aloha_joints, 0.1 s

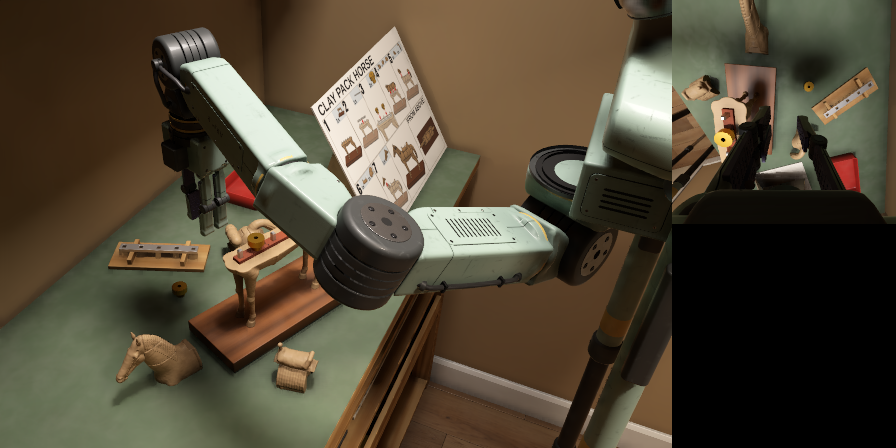R joints -63 107 75 89 73 104 77, 727 141 194, 1 0 -100, 95 -31 0, 34. Torso joints 607. Base. Camera 228 809 792, 31 -74 -60, -91 -41 2
[-1.102, 1.875, 1.314, 1.560, 1.266, 1.815, 1.349, 0.28, 0.607, 0.000, 0.000, 0.000]

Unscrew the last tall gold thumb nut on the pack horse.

[-1.177, 1.890, 1.246, 1.646, 1.210, 1.855, 1.742, 0.28, 0.606, 0.000, 0.000, 0.000]
